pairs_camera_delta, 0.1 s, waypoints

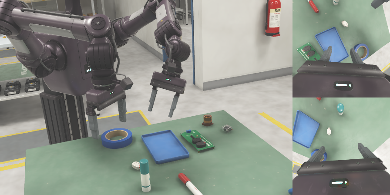R -105 82 1027, 7 93 37, -57 34 -74, 110. L 48 44 1188, -27 96 5, -94 -28 18, 60. Camera 620, -7 -93 -37

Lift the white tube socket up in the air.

R: position x=+0 y=+0 z=+0 rotation rx=-0.1 ry=+0.0 rz=+0.0 | L: position x=-20 y=+42 z=-23 rotation rx=-7.1 ry=+9.9 rz=+3.8
